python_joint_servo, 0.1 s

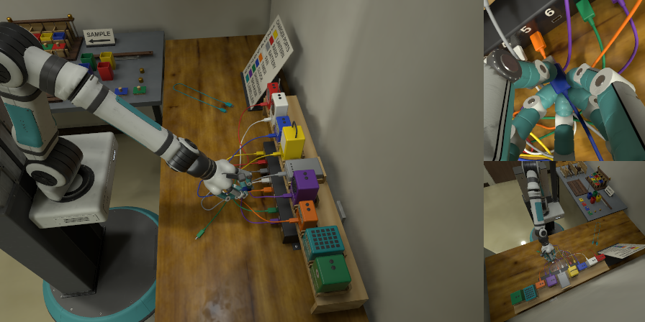R joints 15 5 130 54 14 112, 586 -89 83, 62 3 -78, -78 -5 -62, 12, tips 0 -25 145, 15 -4 149, 7 7 144, -5 6 146, -12 -4 149. Torso joints 470. Base. Camera 509 -632 906, 9 62 -78, 99 -13 1
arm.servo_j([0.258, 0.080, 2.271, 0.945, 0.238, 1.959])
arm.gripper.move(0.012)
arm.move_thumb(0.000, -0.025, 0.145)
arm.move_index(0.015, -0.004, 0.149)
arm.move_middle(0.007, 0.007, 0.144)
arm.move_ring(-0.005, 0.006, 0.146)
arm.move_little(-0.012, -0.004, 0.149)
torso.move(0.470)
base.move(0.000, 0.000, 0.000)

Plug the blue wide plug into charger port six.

arm.servo_j([0.262, 0.169, 2.221, 1.034, 0.213, 1.875])
arm.gripper.move(0.000)
arm.move_thumb(0.000, -0.020, 0.143)
arm.move_index(-0.004, 0.001, 0.138)
arm.move_middle(0.000, 0.000, 0.139)
arm.move_ring(0.003, -0.004, 0.139)
arm.move_little(0.005, 0.002, 0.139)
